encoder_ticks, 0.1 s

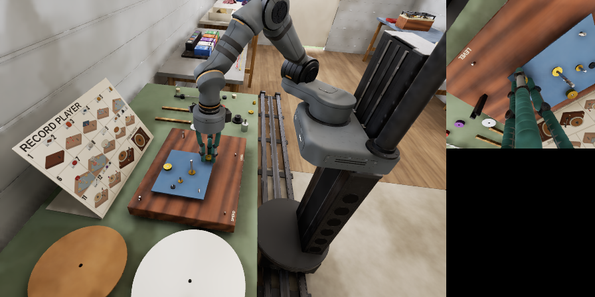R joints 44 -85 39 102 -12 46 -153, 461 138 89, -1 0 -100, -2 100 0, 25. Torso joints 742. Base. Camera 370 729 651, 5 -75 -66, -99 -12 6
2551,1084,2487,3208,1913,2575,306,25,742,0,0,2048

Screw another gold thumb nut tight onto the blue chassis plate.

2565,1066,2493,3196,1907,2578,509,17,742,0,0,2048
